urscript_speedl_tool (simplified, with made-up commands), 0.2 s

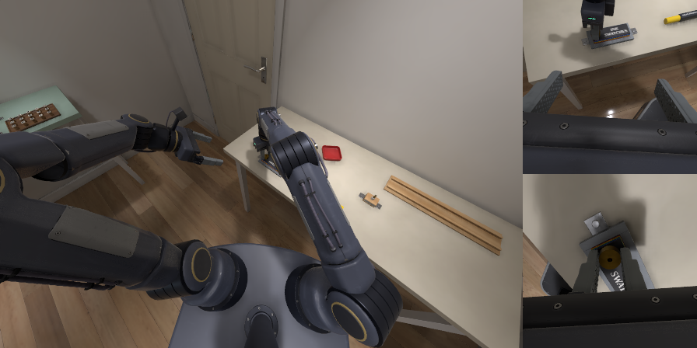R 24 644 548, 0 100 0, 90 0 44, 25. L -166 450 406, 66 67 33, 46 -1 -89, 110. Base. Camera 683, 0 83 56, 100 0 0

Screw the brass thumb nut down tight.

right: speedl(in_tool([0.000, 0.000, 0.000, 0.00, 0.00, 0.00]), a=5)
right: rq_move(175)
left: speedl(in_tool([0.000, 0.000, 0.000, 0.00, 0.00, 0.00]), a=5)
left: rq_move(0)
set_base([0.000, 0.000, 0.00])
